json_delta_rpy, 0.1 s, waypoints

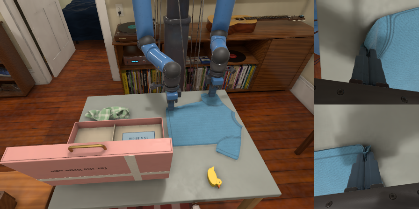R 419 -94 25, -1 0 -100, -100 0 1, 4. L 363 130 53, 0 1 -100, 100 0 0, 4. Base. Camera 1083 -191 662, -74 3 -68, 6 100 -2

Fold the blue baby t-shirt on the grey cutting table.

{"right": {"position": {"x": 4.3, "y": -0.1, "z": 5.5}, "rotation": {"roll": -0.4, "pitch": 0.3, "yaw": 0.2}, "grip": 0.07}, "left": {"position": {"x": 19.1, "y": -0.1, "z": 14.9}, "rotation": {"roll": -0.4, "pitch": -0.3, "yaw": -0.2}, "grip": 0.06}, "base": {"forward": -0.3, "left": 0.0, "turn_left": 0.0}}
